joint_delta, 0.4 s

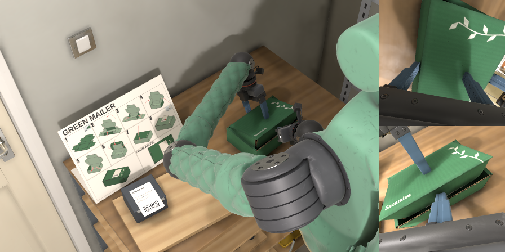R joints -17 2 -11 121 -14 -58 21, 589 -176 100, 73 -5 -68, -12 -99 -6, 0. L joints 49 6 -69 69 68 -96 -22, 710 -154 97, -39 -8 -92, -90 -18 40, 90. Torso joints 916. Base. Camera -336 614 1515, 60 -28 -75, -49 -87 -7

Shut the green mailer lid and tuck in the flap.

R480517513528519496496500 L498505490517476512516499 B500500500
